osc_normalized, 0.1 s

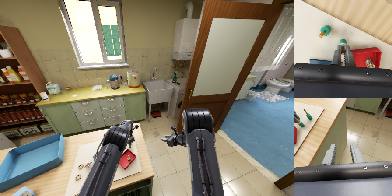R 561 -225 140, 64 43 -64, 56 -83 0, 34. L 604 62 61, 0 0 -100, -87 -50 0, 5. Base. Camera 64 -13 822, 85 -12 -51, -13 -99 0

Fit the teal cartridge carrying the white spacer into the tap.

[0.000, 0.000, 0.000, 0.000, 0.000, 0.000, 0.38, 0.000, -0.003, 0.045, 0.000, 0.000, 0.000, 1.00, 0.000, 0.000, 0.000]
